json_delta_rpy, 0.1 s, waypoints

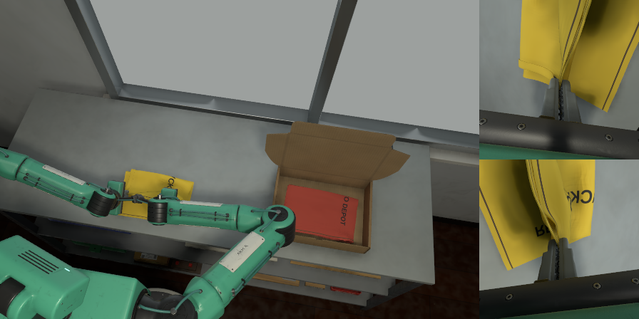R 503 -95 71, 50 2 -86, 86 1 50, 2. L 500 88 72, 50 0 -86, -86 0 -50, 3. Base. Camera 9 -415 1457, 45 7 -89, 16 -99 0

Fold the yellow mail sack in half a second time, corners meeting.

{"right": {"position": {"x": -17.3, "y": -1.8, "z": -27.6}, "rotation": {"roll": 0.0, "pitch": 0.5, "yaw": 0.0}, "grip": 0.00}, "left": {"position": {"x": -16.3, "y": -1.8, "z": -28.3}, "rotation": {"roll": 0.0, "pitch": -0.1, "yaw": 0.0}, "grip": 0.00}, "base": {"forward": 0.0, "left": 0.3, "turn_left": 0.0}}
